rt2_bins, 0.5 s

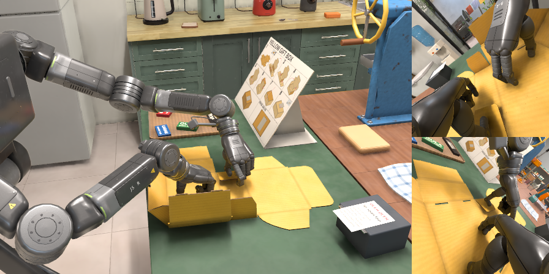R 516 36 16, 1 0 -100, 71 70 1, 69, tips 14 3 124, 23 89 125, 6 85 125, -10 41 64, -21 39 58. L 624 117 17, 4 -10 -99, -41 91 -10, 30, tips 16 -15 107, 16 -77 108, 6 -44 74, -10 -40 66, -21 -39 59. Base. Camera 620 -810 688, -7 87 -49, 100 6 -3

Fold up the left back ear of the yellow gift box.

0 128 128 128 128 128 128 76 128 128 128 128 128 128 128 128 128 128 128 128 128 128 128 128 134 137 131 130 127 199 128 123 128 128 132 128 128 128 128 128 128 128 128 128 128 128 128 128
